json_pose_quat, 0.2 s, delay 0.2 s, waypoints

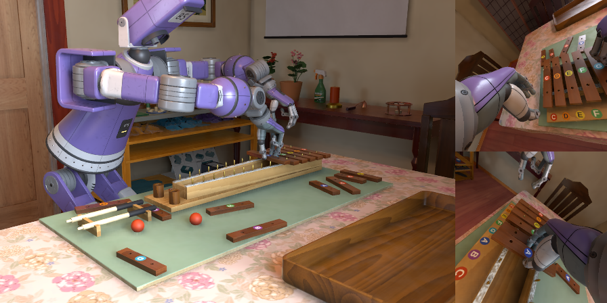R 500 163 91, 0 0 -100, 35 94 0, 24, tips 16 27 124, 24 67 125, 6 66 126, -10 43 56. L 460 389 153, 0 0 -100, -99 -11 0, 36, tips 15 -22 124, 24 -73 125, 7 -72 125, -10 -40 66. Base. Camera 1045 -1214 448, -44 87 -23, 89 45 0
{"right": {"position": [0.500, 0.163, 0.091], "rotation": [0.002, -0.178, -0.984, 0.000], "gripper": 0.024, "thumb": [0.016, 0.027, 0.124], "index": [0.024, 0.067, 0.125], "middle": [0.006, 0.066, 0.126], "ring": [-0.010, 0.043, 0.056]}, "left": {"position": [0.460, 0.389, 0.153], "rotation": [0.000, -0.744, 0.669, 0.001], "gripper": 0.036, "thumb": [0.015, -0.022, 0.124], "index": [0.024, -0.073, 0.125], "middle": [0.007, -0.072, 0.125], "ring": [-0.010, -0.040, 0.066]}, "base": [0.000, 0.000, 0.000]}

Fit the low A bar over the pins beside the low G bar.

{"right": {"position": [0.499, 0.163, 0.090], "gripper": 0.030, "thumb": [0.015, 0.024, 0.124], "index": [0.024, 0.069, 0.125], "middle": [0.006, 0.069, 0.126]}, "left": {"rotation": [0.000, -0.746, 0.666, 0.001]}}
